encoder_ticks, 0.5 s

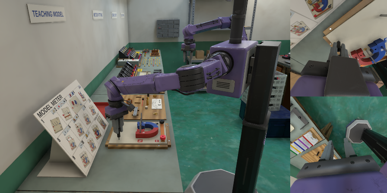R joints 157 51 34 119 -28 -93 -30, 420 -245 244, 0 0 -100, -97 -22 0, 35. L joints 58 98 109 96 -60 -92 13, 390 576 67, 0 0 -100, -22 -98 0, 14. Torso joints 728. Base. Camera -219 1217 558, 54 -77 -35, -82 -57 -2
3839,2629,2437,3405,1728,992,1701,35,2708,3161,3288,3138,1369,1002,2197,14,728,0,0,2048

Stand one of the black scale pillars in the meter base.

3839,2628,2437,3405,1728,992,1701,35,2701,3153,3266,3131,1349,1040,2181,0,728,0,0,2048
